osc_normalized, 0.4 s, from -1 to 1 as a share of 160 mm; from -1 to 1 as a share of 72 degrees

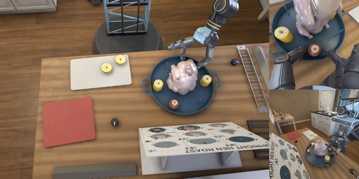R 593 271 38, 49 -42 -76, -58 -81 8, 53, tips 0 -39 176, 30 125 157, 0 37 178, -30 124 157. Camera 1119 -74 949, -40 6 -92, 8 100 3

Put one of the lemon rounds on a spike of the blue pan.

[0.001, -0.010, 0.178, 0.000, 0.003, 0.004, 0.17, 0.000, -0.026, 0.000, 0.000, 0.000, 0.000, 0.000, 0.024, -0.001, 0.000, 0.000, 0.000]
